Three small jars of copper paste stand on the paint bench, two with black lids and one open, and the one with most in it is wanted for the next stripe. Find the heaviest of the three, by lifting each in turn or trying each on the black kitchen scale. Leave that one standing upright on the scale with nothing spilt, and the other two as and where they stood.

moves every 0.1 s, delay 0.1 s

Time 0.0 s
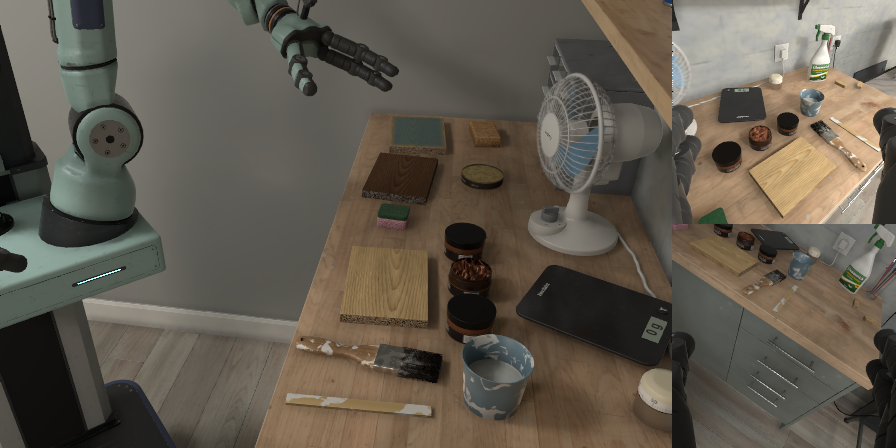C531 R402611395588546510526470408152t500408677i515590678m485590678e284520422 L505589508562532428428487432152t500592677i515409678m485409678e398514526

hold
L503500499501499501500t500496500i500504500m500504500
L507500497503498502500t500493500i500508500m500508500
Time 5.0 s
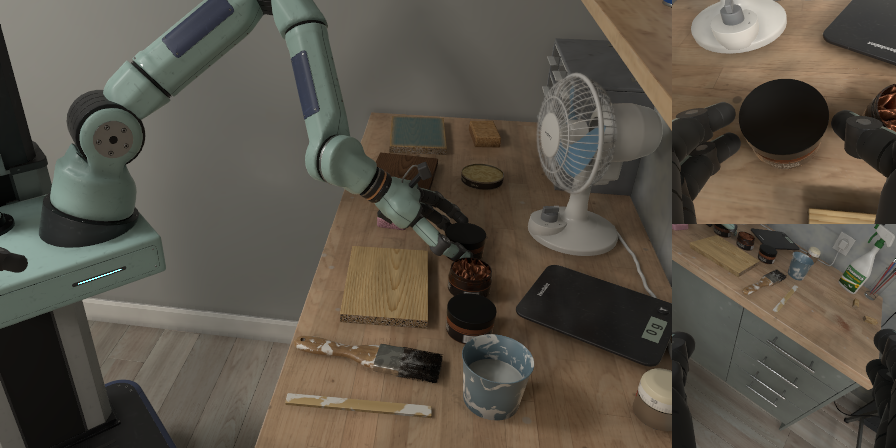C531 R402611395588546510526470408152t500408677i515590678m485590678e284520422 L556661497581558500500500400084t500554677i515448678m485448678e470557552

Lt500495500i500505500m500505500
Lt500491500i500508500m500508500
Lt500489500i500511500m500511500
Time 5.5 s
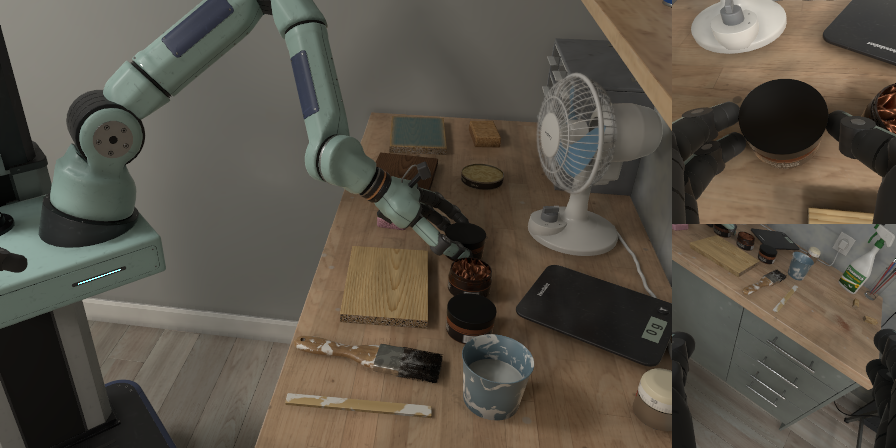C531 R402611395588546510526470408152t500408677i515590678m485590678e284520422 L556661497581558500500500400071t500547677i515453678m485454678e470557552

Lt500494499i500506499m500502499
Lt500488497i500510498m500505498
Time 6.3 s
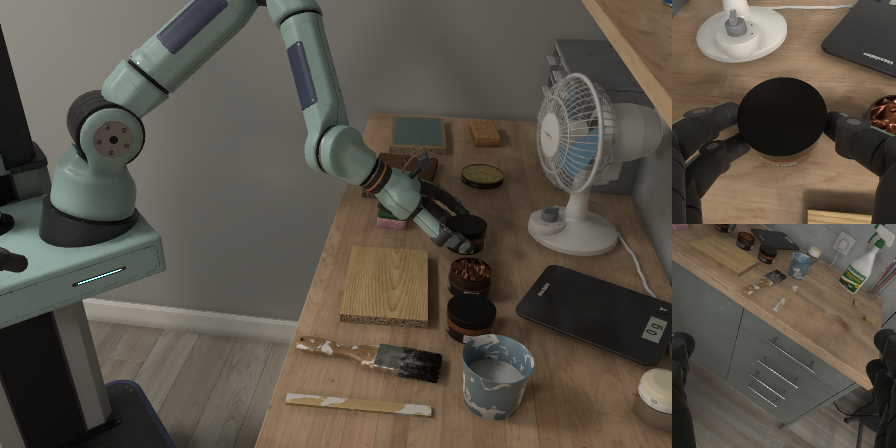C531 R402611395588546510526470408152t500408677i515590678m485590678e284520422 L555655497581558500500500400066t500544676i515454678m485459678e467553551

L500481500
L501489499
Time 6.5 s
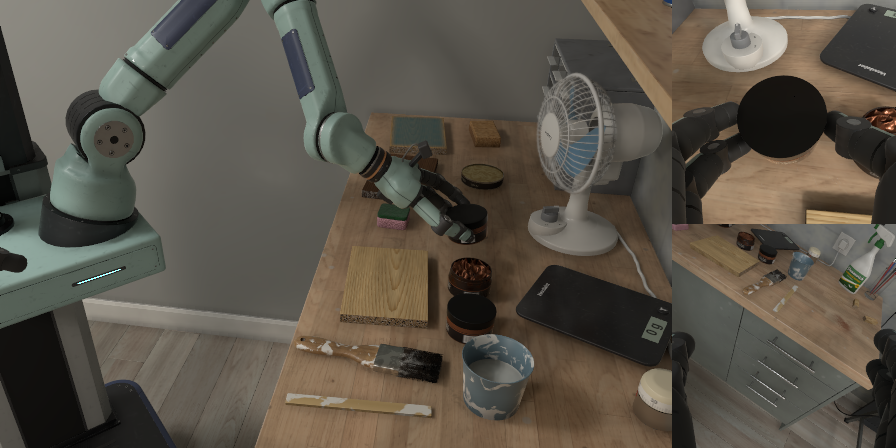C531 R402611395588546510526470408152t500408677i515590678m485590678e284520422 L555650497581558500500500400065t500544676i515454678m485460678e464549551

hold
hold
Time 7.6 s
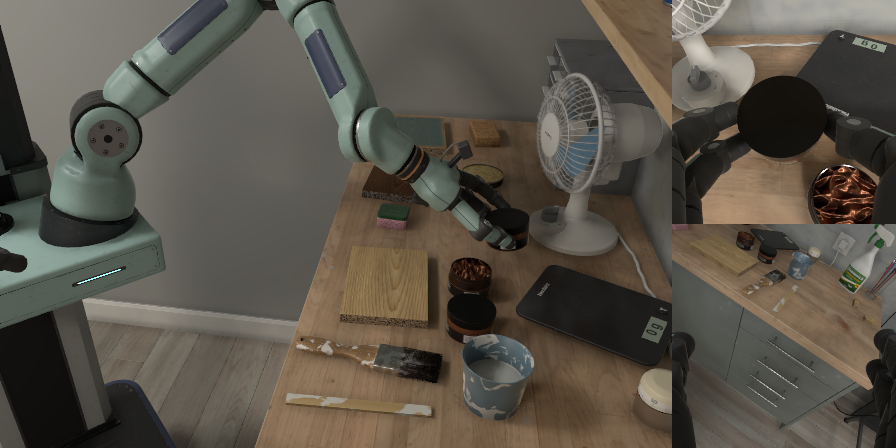C531 R402611395588546510526470408152t500408677i515590678m485590678e284520422 L569645483581558496495500400065t500544676i515454678m485460678e472555544

L538499459499506499500
L538501460499506499500
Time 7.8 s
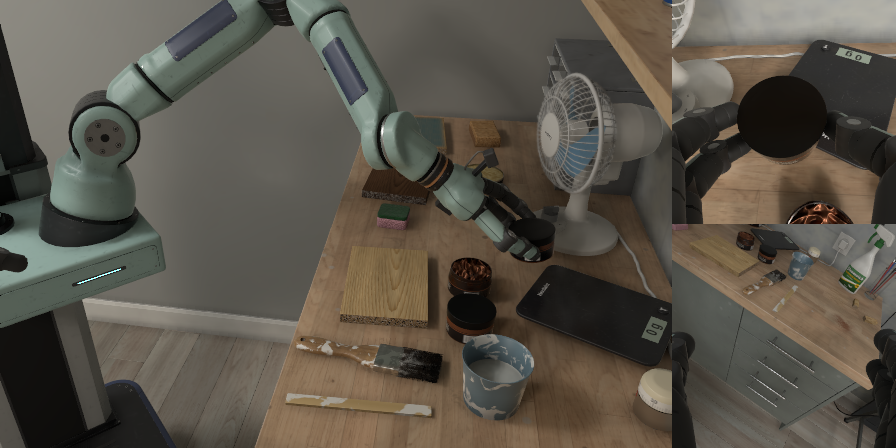C531 R402611395588546510526470408152t500408677i515590678m485590678e284520422 L580645472581559493491500400065t500544676i515454678m485460678e478561540

L536506463500505499500
L531513468500504499500e520534477
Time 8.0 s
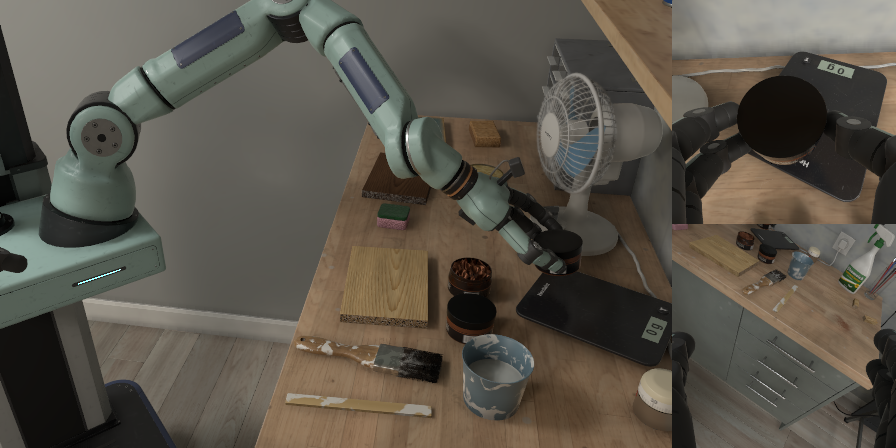C531 R402611395588546510526470408152t500408677i515590678m485590678e283520422 L588645463580558489486500401065t500544676i515454678m485460678e482567534

L519520479e516531486
L509524491
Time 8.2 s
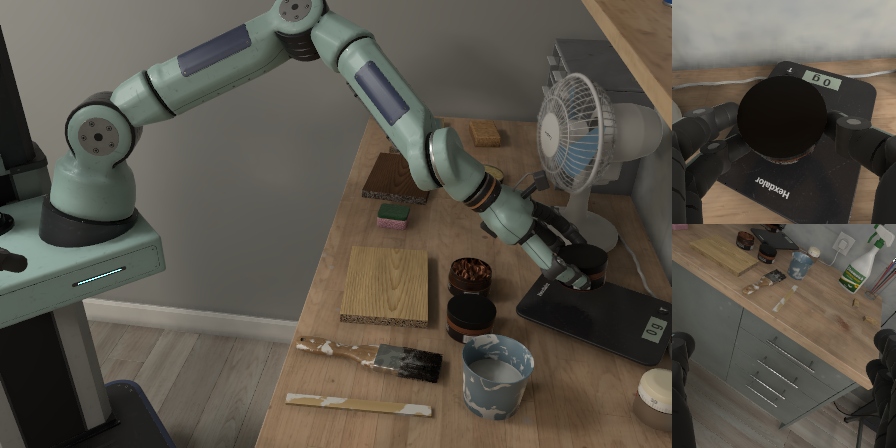C531 R402611394588546510526470408152t500408677i515590678m485590678e283520422 L595648456580558487484500401065t500544676i515454678m485460678e487574529

L503519498500501499500
L500513500t500489498i500511498m500505499
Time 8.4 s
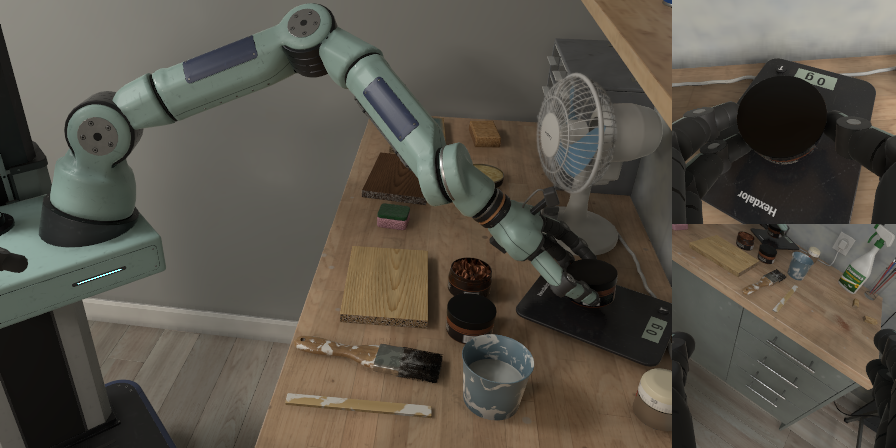C531 R402611395588546510526470408152t500408677i515590678m485590678e284520422 L597653454580558486483500401065t500544676i515454678m485460678e489579527

Lt500496500i500504500m500502500
L499503501t500501500i500499500m500499500
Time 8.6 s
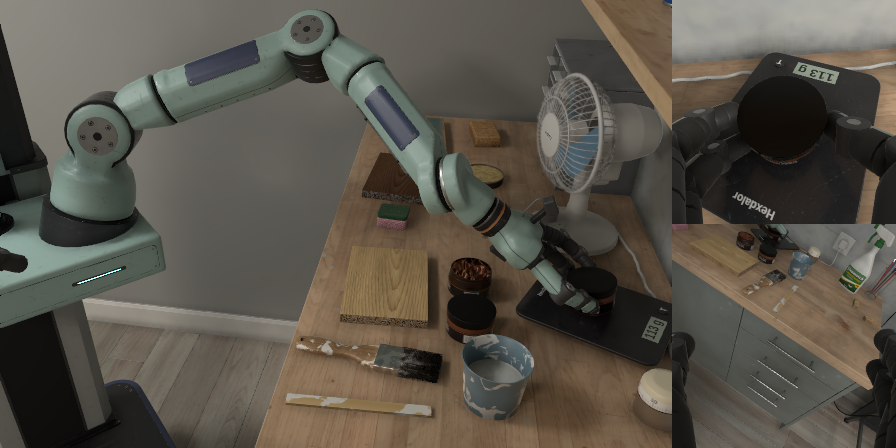C531 R402611395588546510526470408152t500408677i515590678m485590678e284520422 L598656453580558486482500402065t500545676i515454678m485460678e490581527

hold
L500502500t500501500i500499500m500499500
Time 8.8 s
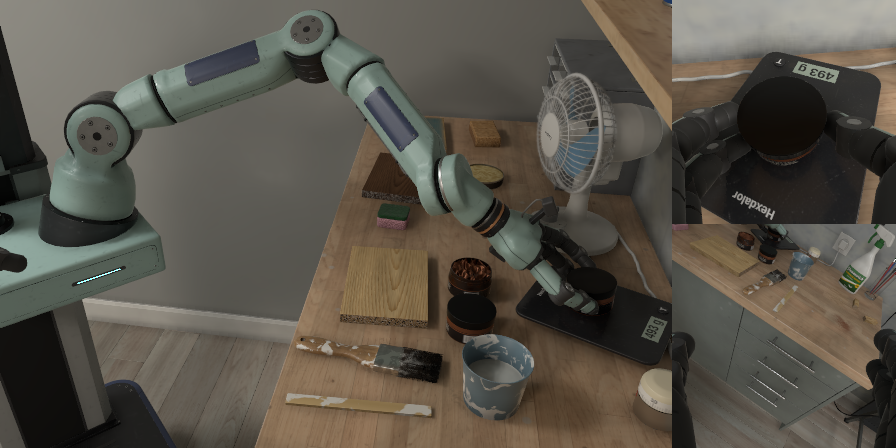C531 R402611395588546510526470408152t500408677i515590678m485590678e284520422 L598656454580558486482500402067t500546677i515453679m485459678e490581527

Li500499500m500499500
Lt500502500i500497500m500497500
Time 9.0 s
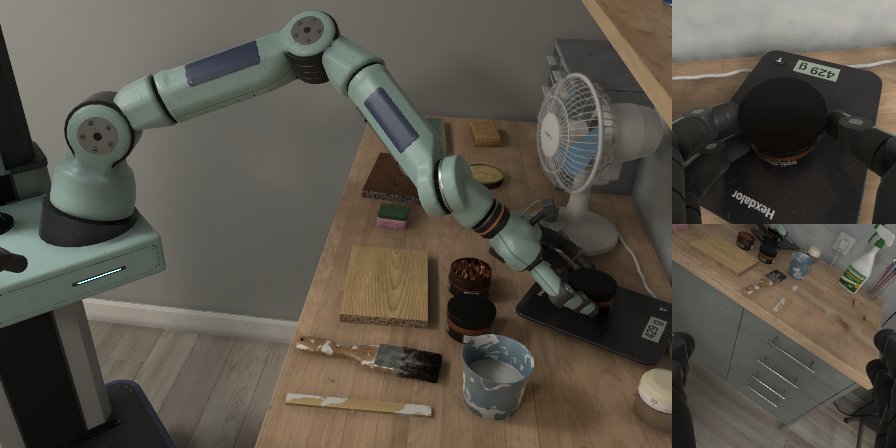C531 R402611395588546510526470408152t500408677i515590678m485590678e284520422 L598656454580558486482500402069t500547677i515452679m485458678e490581527

Lt500507500i500494500m500491500
Lt500508500i500493500m500489501
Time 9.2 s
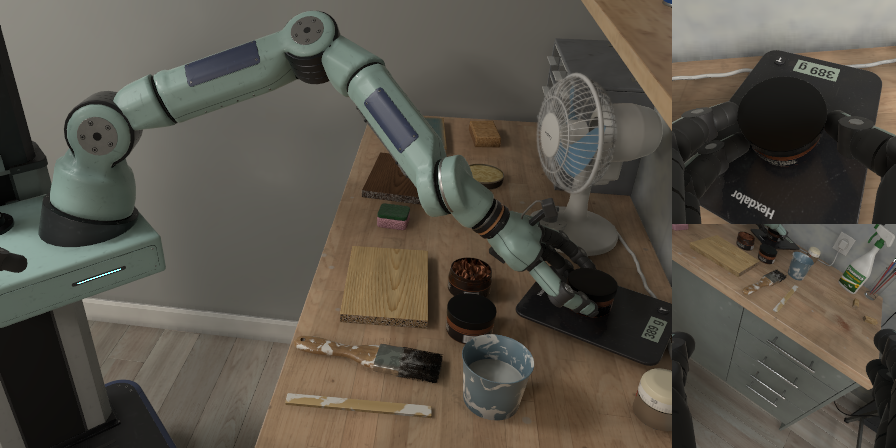C531 R402611395588546510526470408152t500408677i515590678m485590678e284520422 L598656454580558486482500402070t500547677i515452679m485457678e490581527

Lt500506500i500495499m500492500
Li500499499
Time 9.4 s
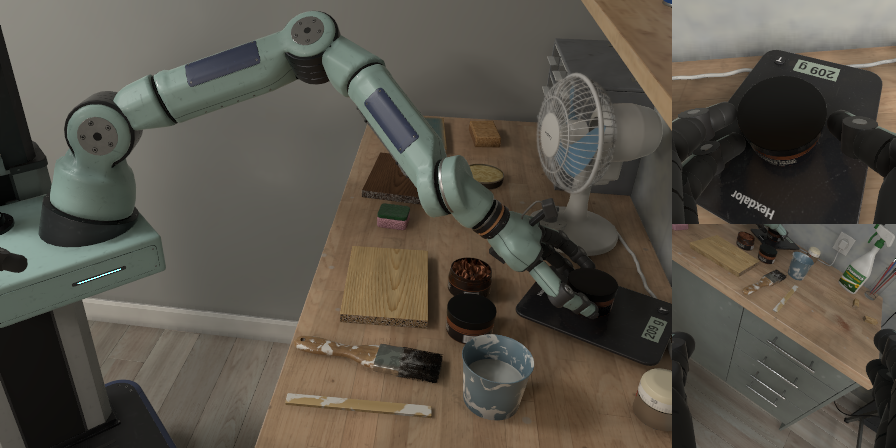C531 R402611395588546510526470408152t500408677i515590678m485590678e284520422 L598656454580558486482500402081t500552677i515448679m485451678e490581527

hold
Li500501500
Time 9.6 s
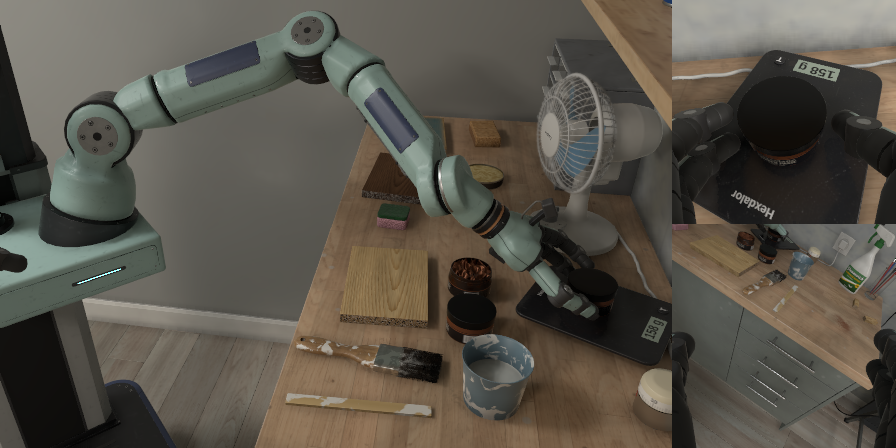C531 R402611395588546510526470408152t500408677i515590678m485590678e284520422 L598656454580558486482500402085t500554677i515446678m485447678e490581527

hold
hold
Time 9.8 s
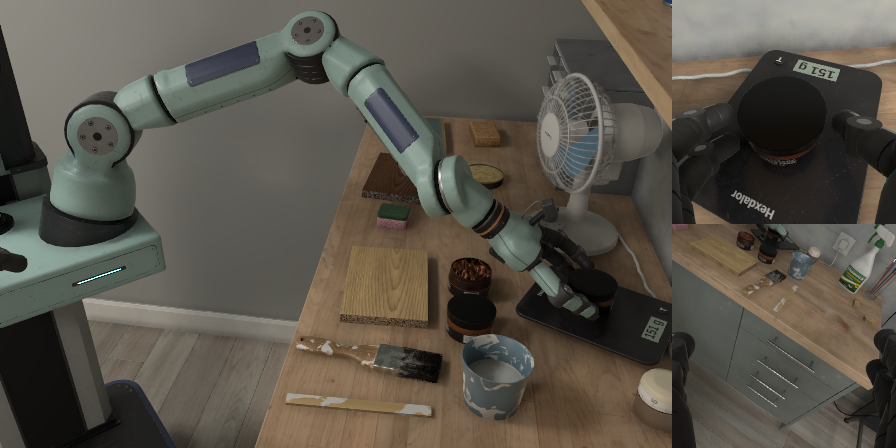C531 R402611395588546510526470408152t500408677i515590678m485590678e284520422 L598656454580558486482500402085t500554677i515446678m485447678e490581527

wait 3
L500499499
hold
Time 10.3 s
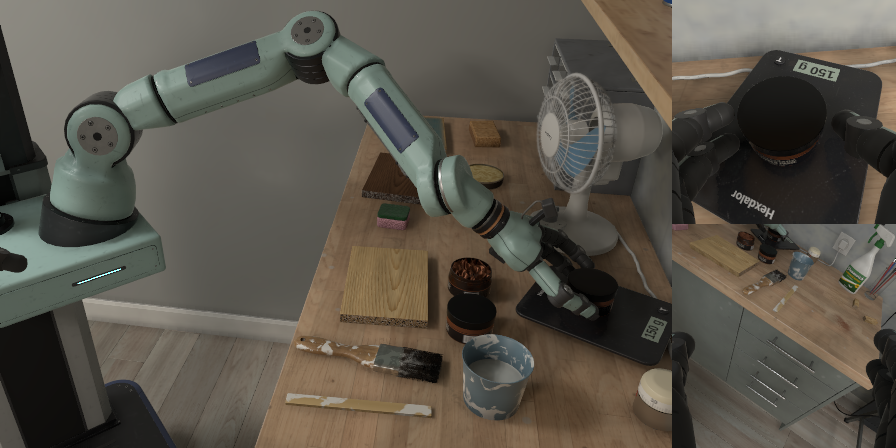C531 R402611395588546510526470408152t500408677i515590678m485590678e284520422 L598656454580558486482500402085t500554677i515447678m485447678e490581527

hold
hold
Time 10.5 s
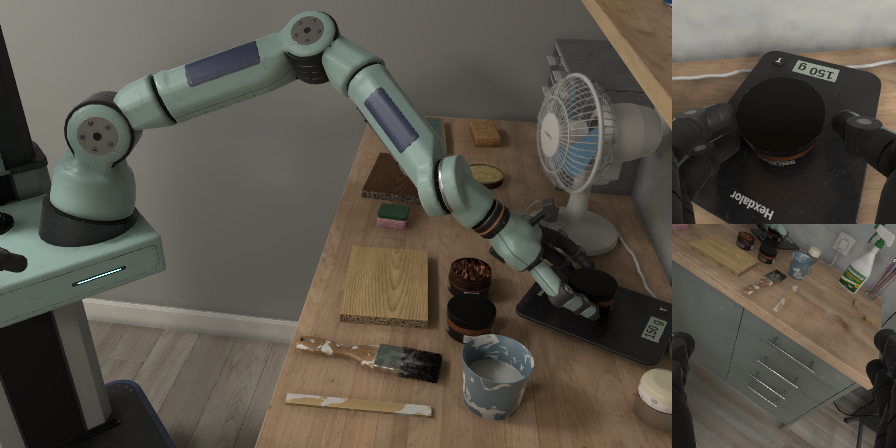C531 R402611395588546510526470408152t500408677i515590678m485590678e284520422 L598656453580558486482500402085t500554677i515447678m485447678e490581527

Lt500497500i500504500m500504500
Lt500493500i500507500m500507500
Lt500490500i500510500m500510500
Lt500488500i500511500m500512500
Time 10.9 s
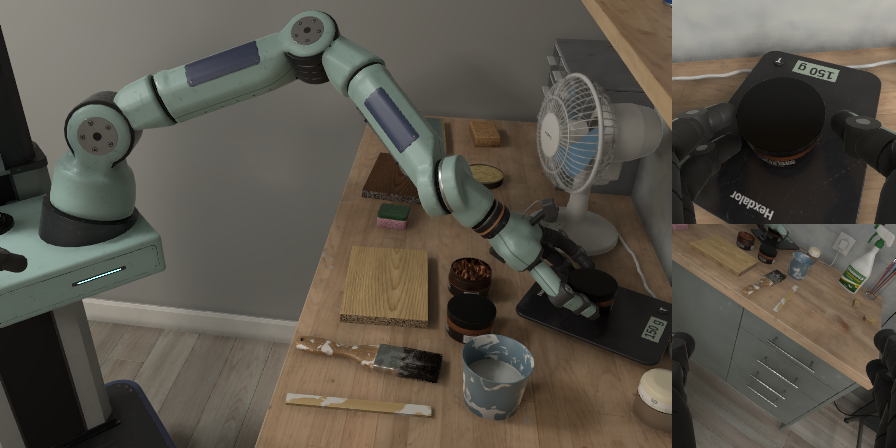C531 R402611395588546510526470408152t500408677i515590678m485590678e284520422 L598656453580558486482500402080t500552677i515450678m485450678e490581527

Lt500488500i500499500m500512500
Lt500498500i500502500m500501500
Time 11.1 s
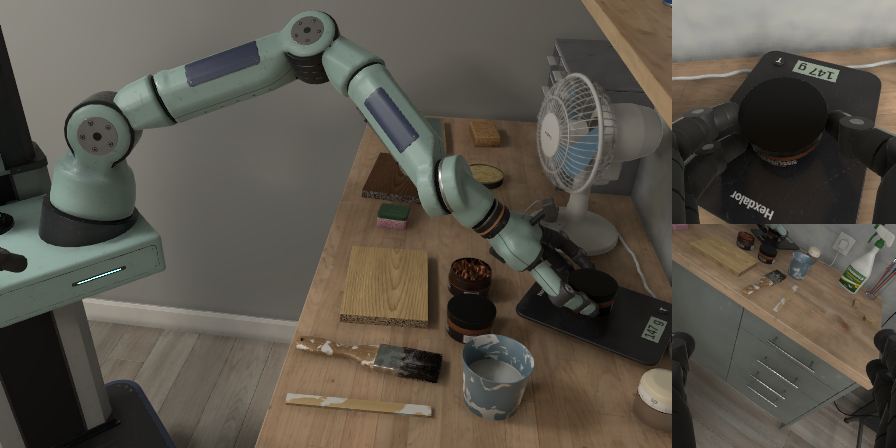C531 R402611395588546510526470408152t500408677i515590678m485590678e284520422 L598656453580558486482500402069t500546677i515454678m485456678e490581527

Lt500494498i500507499m500502499
Lt500489497i500514498m500507498
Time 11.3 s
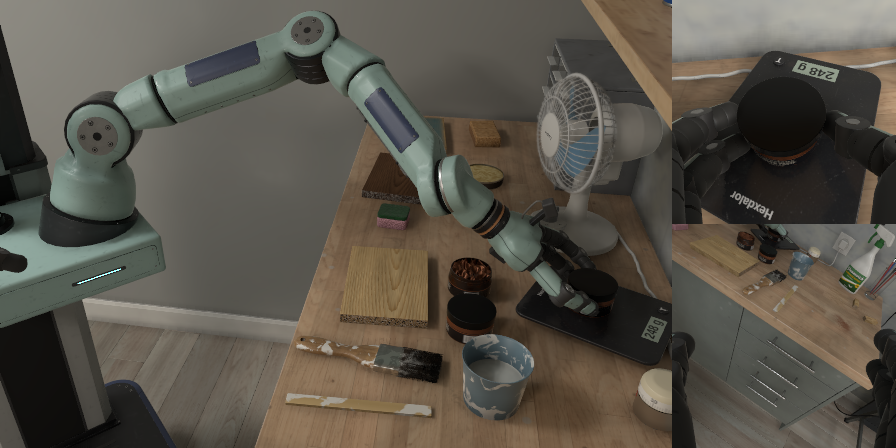C531 R402611395588546510526470408152t500408677i515590678m485590678e284520422 L598656453580558486482500402067t500545677i515452678m485458678e490581527

L500497500
L499490500t500486498i500515498m500510499
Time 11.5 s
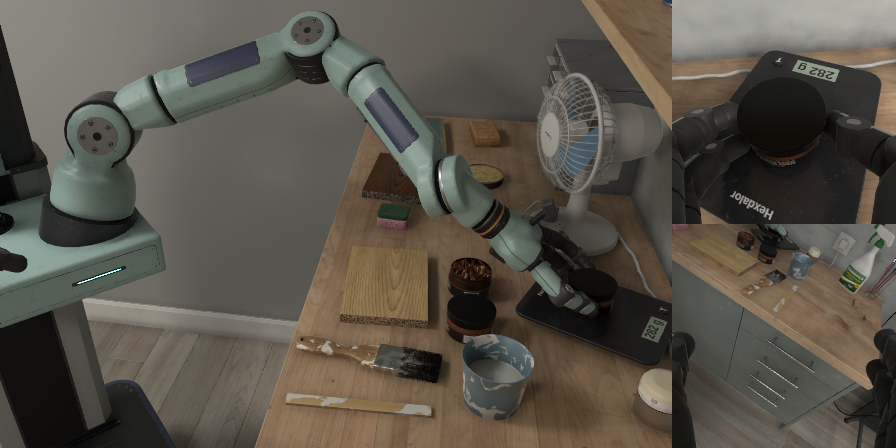C531 R402611395588546510526470408152t500408677i515590678m485590678e284520422 L598656453580558486482500402066t500545676i515454678m485458678e490581527

L499482500
L500478500
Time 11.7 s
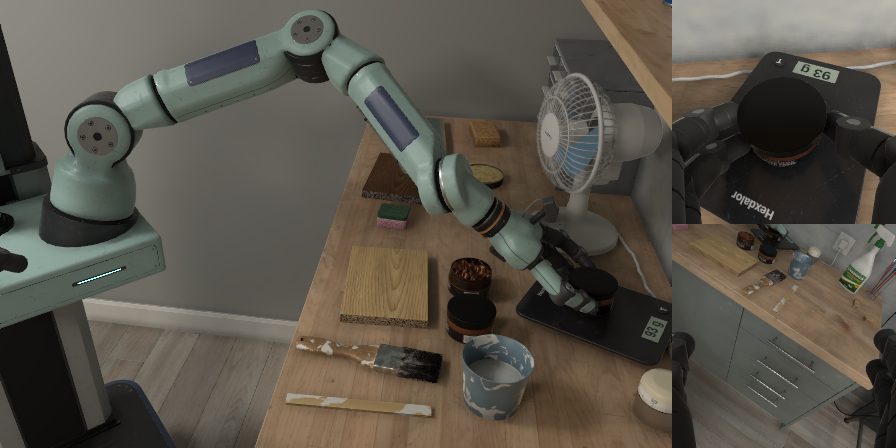C531 R402611395588546510526470408152t500408677i515590678m485590678e284520422 L598655453580558486482500402066t500544676i515454678m485458677e490580527

L500481500t500486498
hold
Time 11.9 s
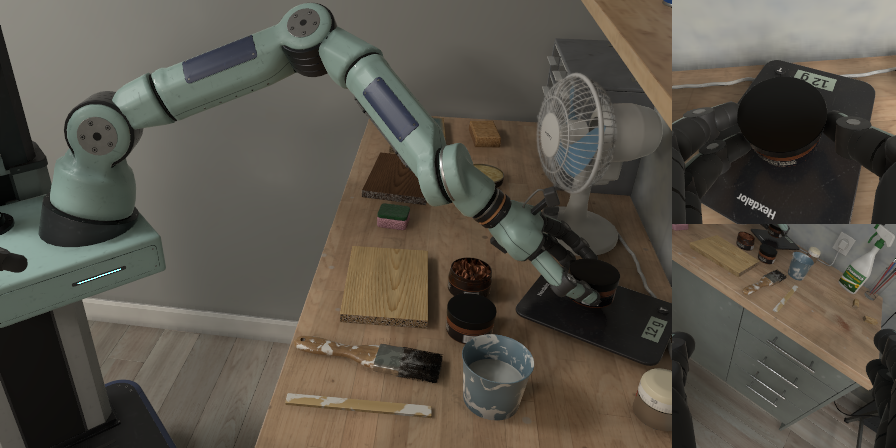C531 R402611395588546510526470408152t500408677i515590678m485590678e284520422 L598650453580558486482500402065t500544676i515454678m485459678e488577527

hold
hold
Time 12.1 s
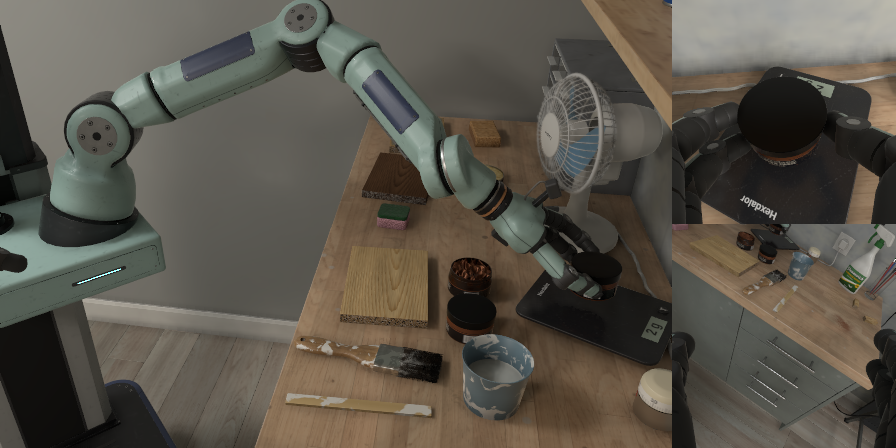C531 R402611395588546510526470408152t500408677i515590678m485590678e284520422 L598648453580558486482500402065t500544676i515454678m485459678e488576526

L496495504
L490491510e494490512
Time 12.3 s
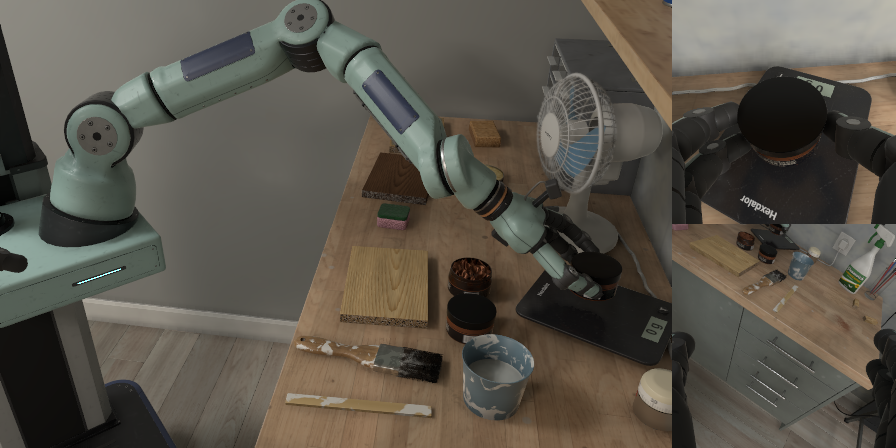C531 R402611395588546510526470408152t500408677i515590678m485590678e284520422 L598648453580558486482500402065t500544676i515454678m485459678e488576526

L482490519500498500500e490484519
L475493528500497500500
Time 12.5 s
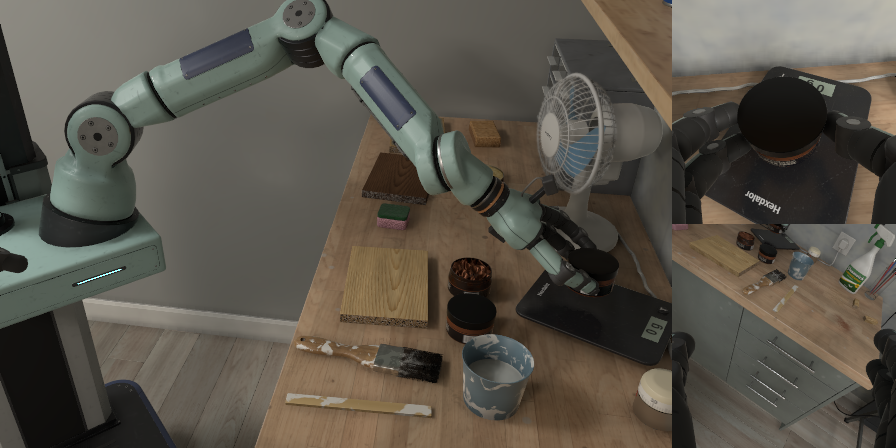C531 R402611394588546511527470408152t500408677i515590678m485590678e284520422 L596646455580558486482500402065t500544676i515454678m485459678e487574529

L468496533500496500500
L464499537500496500500
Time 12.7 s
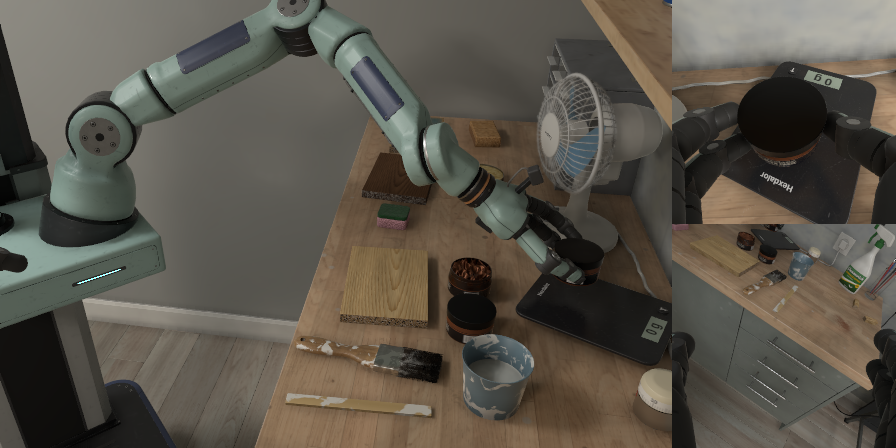C531 R402611395588546511527470408152t500408677i515590678m485590678e284520422 L590645461581558487484500401065t500544676i515454678m485459678e484569533

L463500539500495500500e477473523
L463500540500495501500e477476522
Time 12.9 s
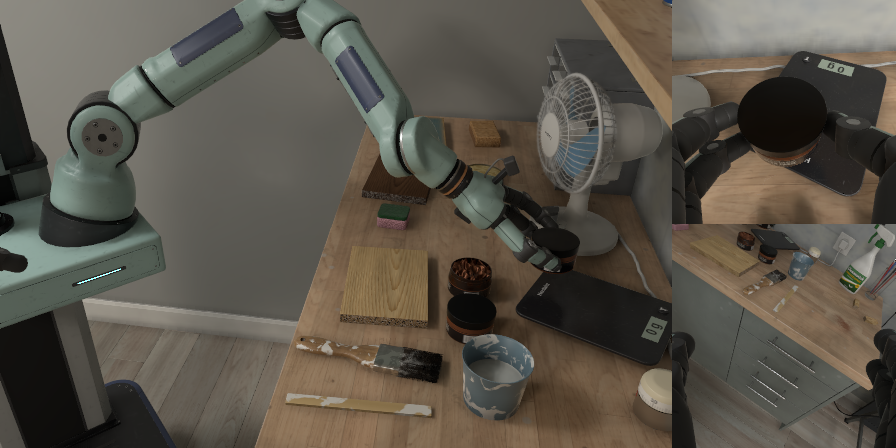C531 R402611395588546511527470408152t500408677i515590678m485590678e284520422 L583645468581557489487500401065t500544676i515454678m485459678e479563538

L463500539500495501500
L464500539500495500500
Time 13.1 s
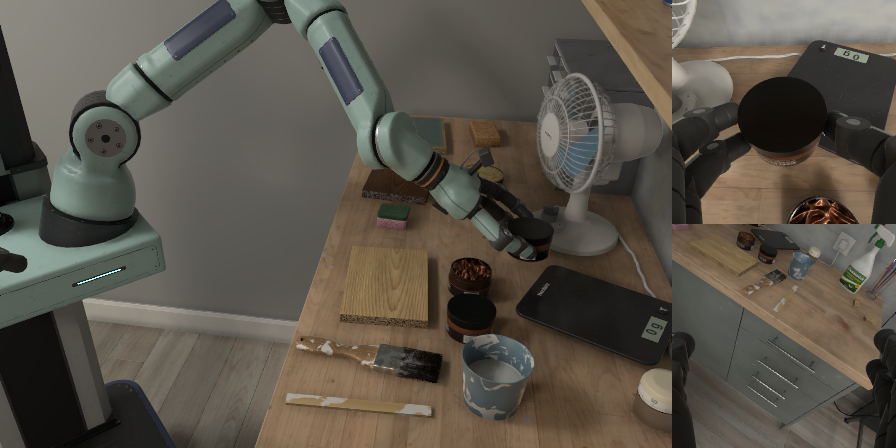C531 R402611395588546511527470408152t500408677i515590678m485590678e284520422 L577645475582557492490500401065t500544676i515454678m485459678e474557543

L464502538500495500500
L466507536500495501500e479482511
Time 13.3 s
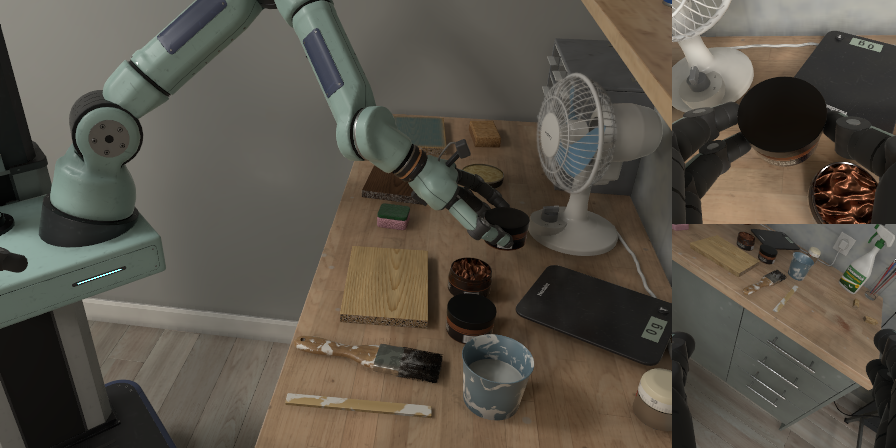C531 R402611395588546511527470408152t500408677i515590678m485590678e284520422 L567645485582557495494500400065t500544676i515454678m485459678e468552546

L475519527500496501500e494499512
L485529517e508515511
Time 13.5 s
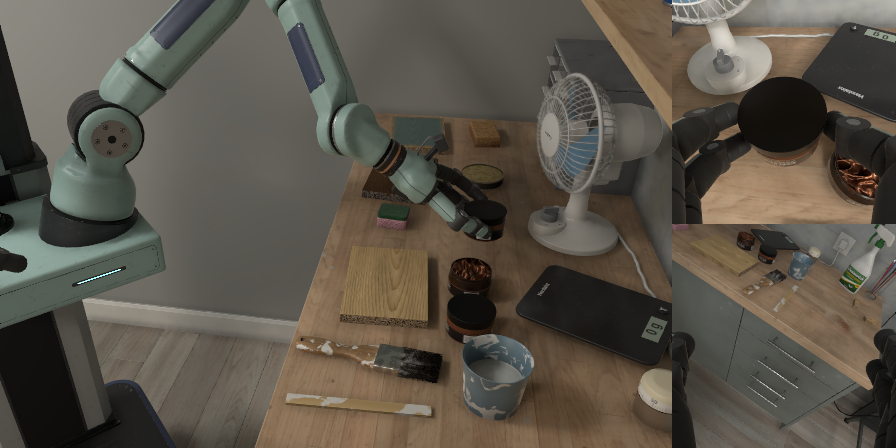C531 R402611395588546511527470408152t500408677i515590678m485590678e284520422 L559646492582557498497499400065t500544676i515454678m485459678e463547549

L493532507e515522509
L498526502501499500500e516522506
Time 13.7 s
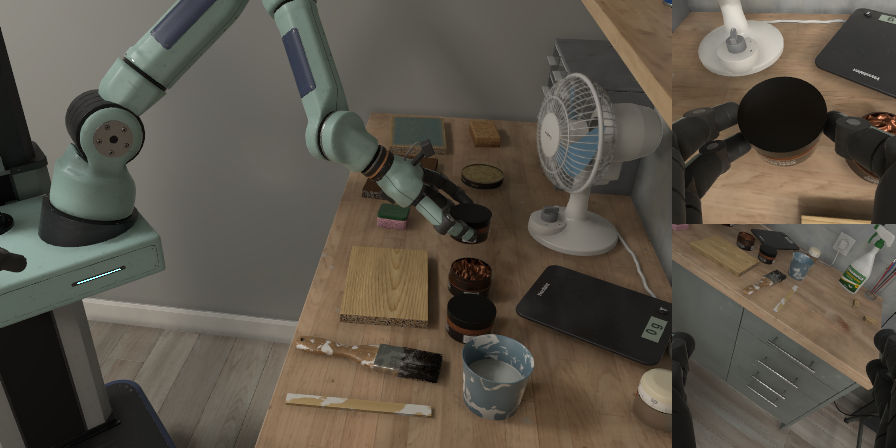C531 R402611395588546510526470408152t500408677i515590678m485590678e284520422 L556652496582558499499499400065t500544676i515454678m485459678e465550551

L499518500
L500511500
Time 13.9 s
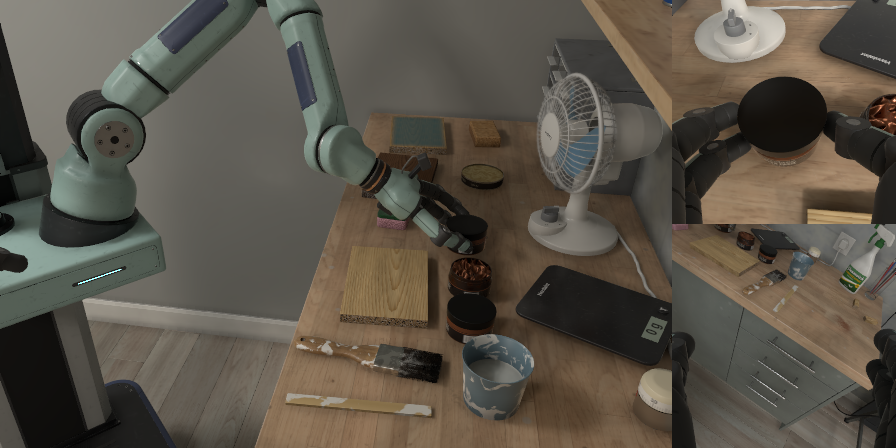C531 R402611395588546510526470408152t500408677i515590678m485590678e284520422 L555658497582558500500500400065t500544676i515454678m485459678e468555553

L500505500
hold
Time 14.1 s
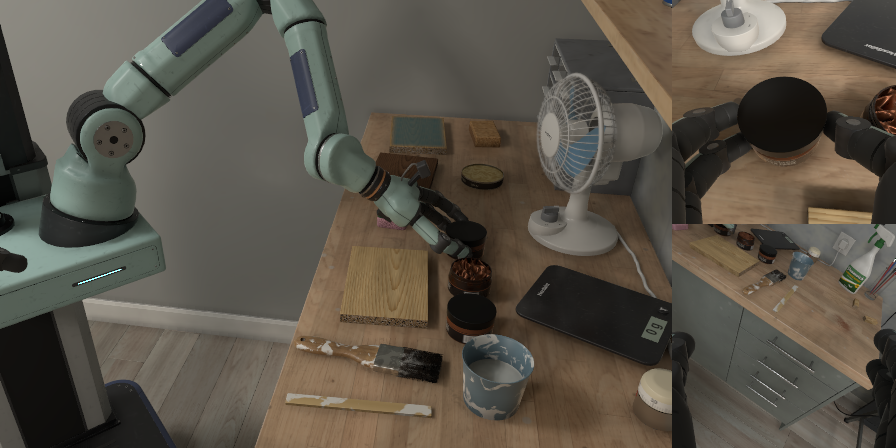C531 R402611395588546510526470408152t500408677i515590678m485590678e284520422 L555660497582558500500500400065t500544676i515454678m485459678e470558553

hold
Lt500489499i500511499m500507499
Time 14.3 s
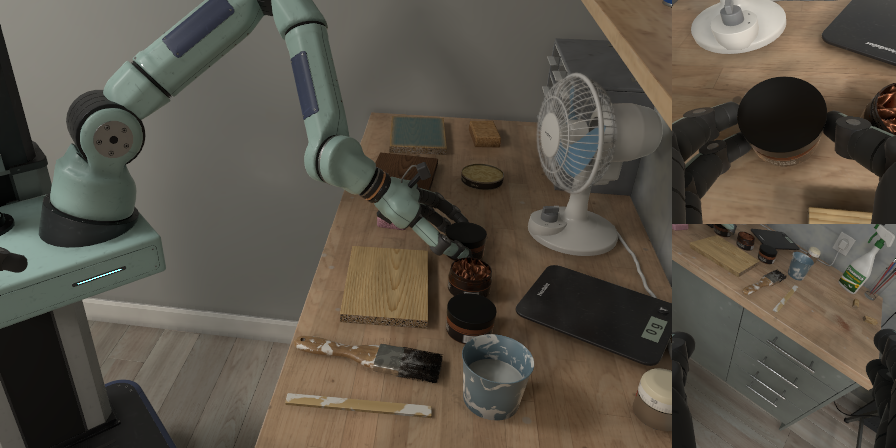C531 R402611395588546510526470408152t500408677i515590678m485590678e284520422 L555661497582558500500500400065t500544676i515454678m485459678e470558553

Lt500496500i500504500m500502500
Lt500501500i500499500m500499500
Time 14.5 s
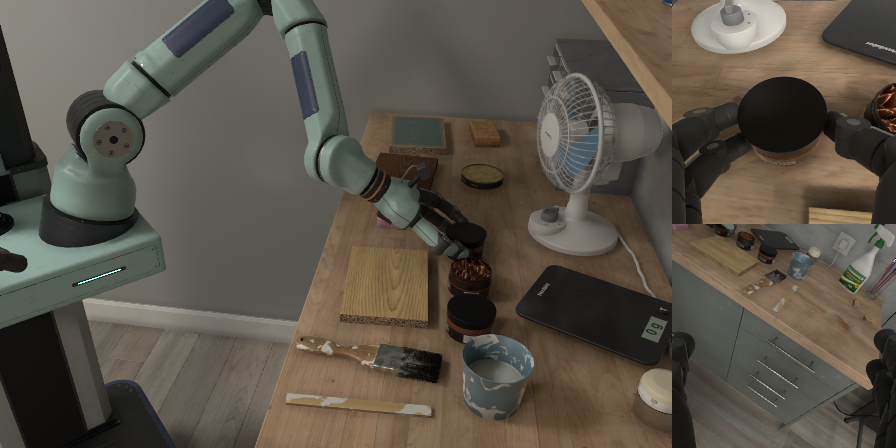C531 R402611395588546510526470408152t500408677i515590678m485590678e284520422 L555661497582558500500500400065t500544676i515454678m485459678e470558553

hold
Li500499500m500499500
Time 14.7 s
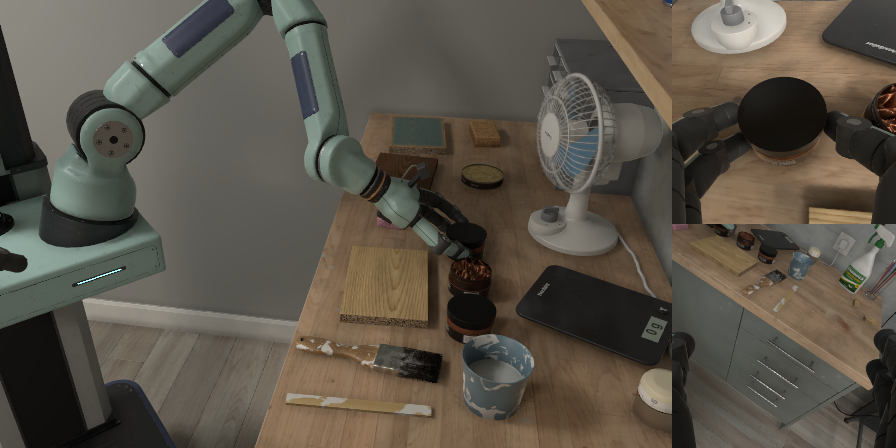C531 R402611395588546510527470408152t500408677i515590678m485590678e284520422 L555661497582558500500500400067t500545677i515453678m485458678e470558553

Lt500501500i500499500m500499500
Lt500503500i500497500m500497500
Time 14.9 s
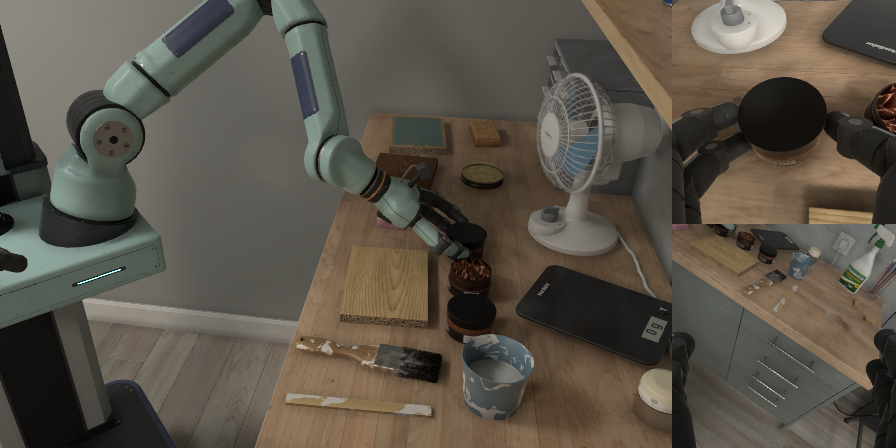C531 R402611395588546510527470408152t500408677i515590678m485590678e284520422 L555661497582558500500500400069t500546677i515452678m485457678e470558553

Lt500507500i500493500m500491500
Lt500507500i500494500
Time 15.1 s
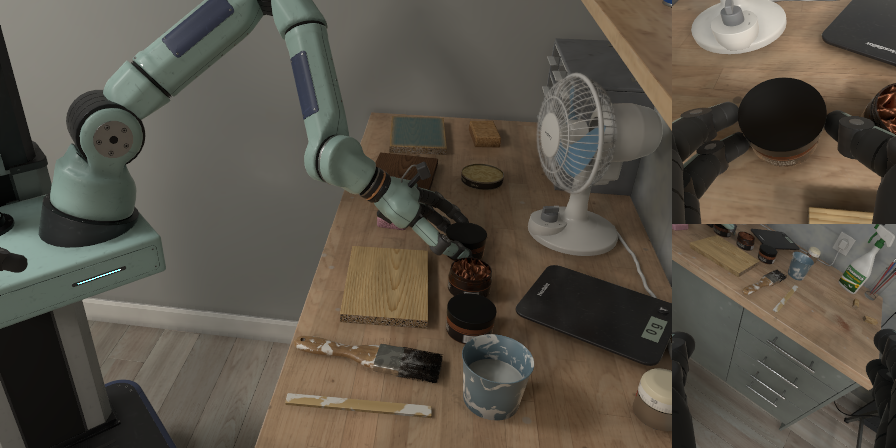C531 R402611395588546510526470408152t500408677i515590678m485590678e284520422 L555661497582558500500500400072t500548677i515451678m485456678e470558553

Lt500504500i500497500m500494500
L499499500i500501500
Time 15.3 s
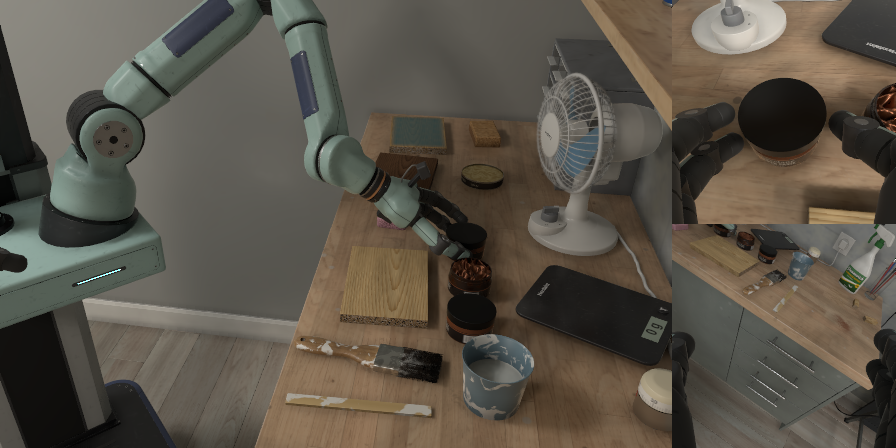C531 R402611395588546510526470408152t500408677i515590678m485590678e284520422 L555661497582558500500500400082t500553677i515447678m485450678e470558553

L495494500
L490487500
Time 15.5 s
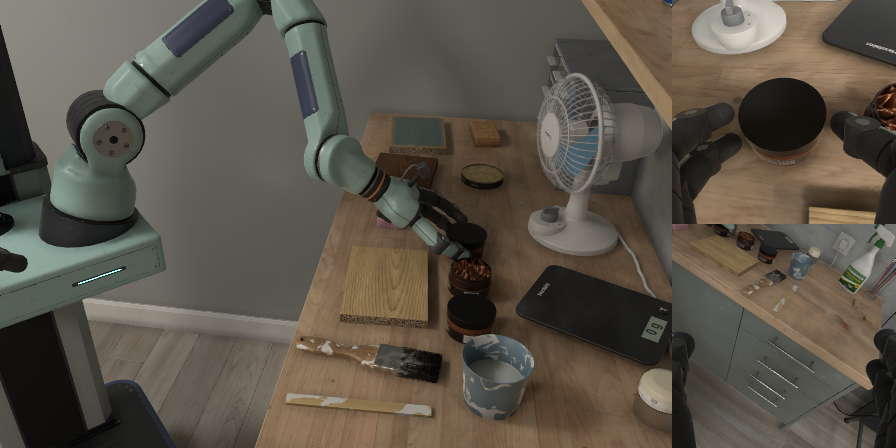C531 R402611395588546510526470408152t500408677i515590678m485590678e284520422 L555660497582558500500500400083t500553677i515447678m485449678e470558553

L483477500
L477468498
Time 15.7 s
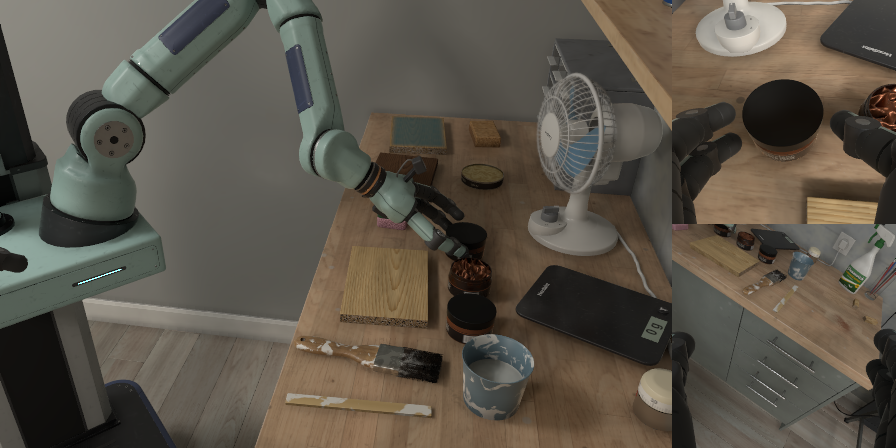C531 R402611395588546510527470408152t500408677i515590678m485590678e284520422 L553658497582558500500500400082t500553677i515448678m485449678e468555552

L474467488
L474471474500501500500t500501500m500499500e480474483
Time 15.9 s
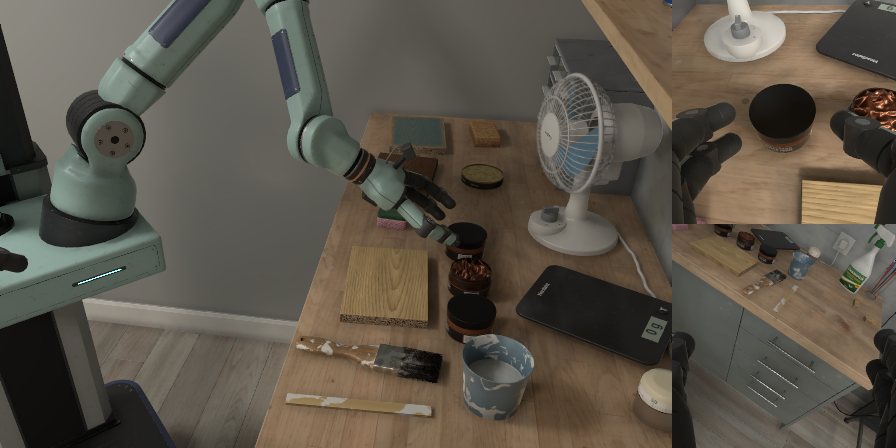C531 R402611395588546510527470408152t500408677i515590678m485590678e284520422 L547650496582557500500500400082t500553677i515448678m485449678e462547550

L480484459500502500500e499493484
L487495450500503500500e516509484
